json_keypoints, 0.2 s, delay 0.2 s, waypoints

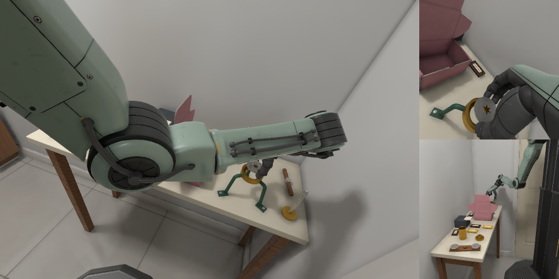R 256 -536 144, 0 0 -100, 99 -14 0, 50, tips 20 21 149, 31 91 150, 8 90 150, -14 51 67. Base. Camera -107 -226 555, 74 -27 -62, -20 -96 18
{"arm": {"points": [255.8, -535.9, 263.8, 220.8, -530.9, 143.8, 290.3, -540.5, 143.7], "thumb": [20.4, 21.2, 148.6], "index": [31.3, 90.7, 150.0], "middle": [8.2, 90.0, 149.9], "ring": [-13.6, 51.4, 67.4]}, "base": [0.0, 0.0, 0.000]}

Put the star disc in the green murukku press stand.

{"arm": {"points": [255.8, -535.6, 258.9, 228.5, -531.8, 138.8, 284.2, -539.1, 139.1], "thumb": [20.5, 31.2, 147.7], "index": [30.6, 84.8, 149.2], "middle": [8.1, 85.2, 148.9], "ring": [-13.5, 50.5, 67.8]}, "base": [-0.1, 0.0, 0.000]}
